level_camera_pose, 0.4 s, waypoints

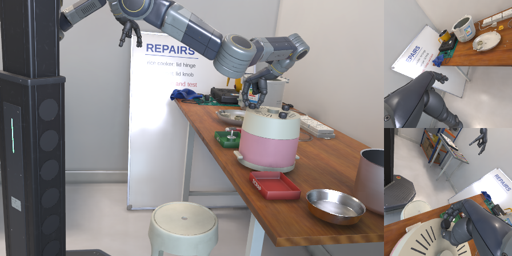R 238 250 1231, 0 100 0, -75 0 66, 22, tips 15 30 124, 24 67 125, 6 67 126, -10 42 56, -22 41 51. L -265 112 1634, 0 100 0, -55 0 -83, 96, tips 15 12 123, 23 -106 124, 6 -106 125, -10 -40 66, -21 -39 60. Base. Camera 460, 2 28 96, 100 -9 0
R560562558500600500425500566022t500500500i500500500m500500500r500500500l500500500 L434528658500600500445500417096t500500500i500500500m500500500r500500500l500500500 B500500500

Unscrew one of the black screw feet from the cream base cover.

R559562558500600499498501600031t501494500i499504500m500503500r500499506l501498505
